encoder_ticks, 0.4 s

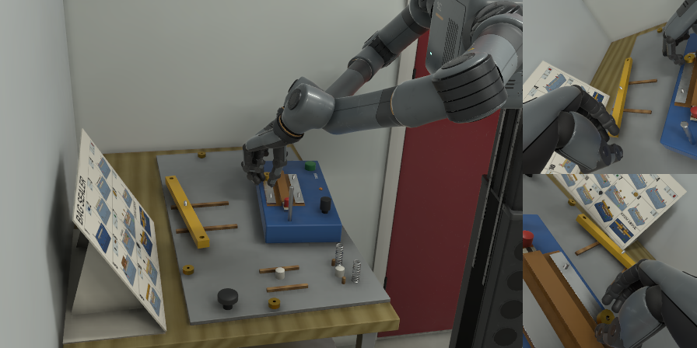R joints 17 50 -56 113 16 -51 44, 499 -121 94, 0 -1 -100, 91 41 -1, 26, tips 17 26 123, 25 68 124, 6 68 124, -13 41 62. L joints 57 77 -84 125 42 -36 48, 520 149 208, -1 0 -100, -82 57 1, 12, tips 16 -33 124, 25 -61 125, 6 -61 124, -13 -40 67. Torso joints 850. Base. Camera 591 1430 840, -4 -90 -44, -100 3 3
2247,2613,1415,3331,2232,1466,2553,26,17,26,123,25,68,124,6,68,124,-13,41,62,2698,2927,1090,3467,2525,1642,2597,12,16,-33,124,25,-61,125,6,-61,124,-13,-40,67,850,0,0,2048

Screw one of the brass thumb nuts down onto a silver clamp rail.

2508,2749,1227,3288,2810,1684,1932,27,17,25,123,25,68,125,6,69,125,-13,40,67,2698,2928,1090,3468,2525,1642,2597,12,16,-33,124,25,-61,125,6,-61,125,-13,-40,66,851,0,0,2048
